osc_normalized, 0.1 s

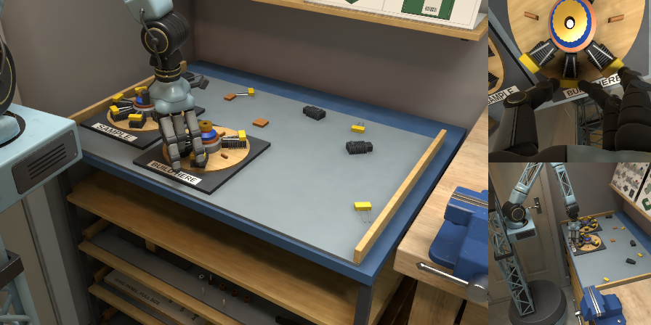R 486 -91 73, 4 6 -100, -54 -84 -7, 34, tips 0 -31 176, 30 95 177, 0 26 178, -30 95 176. Camera -413 -760 718, 75 39 -54, 46 -89 0

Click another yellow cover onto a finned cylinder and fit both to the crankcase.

[0.000, 0.000, 0.000, 0.000, 0.000, 0.000, 0.49, 0.000, -0.024, 0.000, 0.000, 0.000, 0.000, 0.000, 0.023, 0.000, 0.000, 0.000, 0.000]
